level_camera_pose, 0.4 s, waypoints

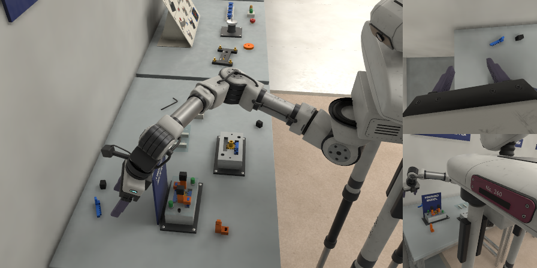R -216 763 639, -51 86 -4, -9 0 100, 75. Base. Camera 952, 0 64 76, 100 0 0
R446691410449586496491500600075 B500500500

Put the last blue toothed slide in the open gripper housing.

R422712436462592493479499598075
